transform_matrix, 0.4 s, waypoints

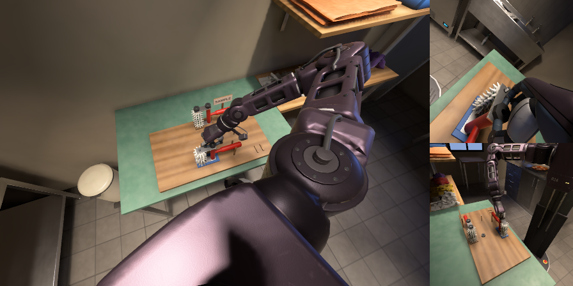R 332 -221 148, -1 -1 -100, 40 92 -1, 12, tips 14 22 90, 14 56 91, 6 38 53, -8 35 48, -18 34 43. Base. Head -39 62. Camera 101 -44 711, 37 -30 -88, -64 -77 0
matrix: -0.917 0.399 -0.007 0.332 0.399 0.917 -0.006 -0.221 0.004 -0.008 -1.000 0.148; gripper: 0.012; thumb: 0.014 0.022 0.090; index: 0.014 0.056 0.091; middle: 0.006 0.038 0.053; ring: -0.008 0.035 0.048; little: -0.018 0.034 0.043
base: 0.000 0.000 0.000
head: -0.688 1.075

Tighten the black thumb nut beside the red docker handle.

matrix: -0.626 0.780 -0.003 0.331 0.780 0.626 -0.007 -0.220 -0.003 -0.007 -1.000 0.147; gripper: 0.000; thumb: 0.015 0.030 0.087; index: 0.016 0.046 0.087; middle: 0.006 0.037 0.053; ring: -0.008 0.034 0.048
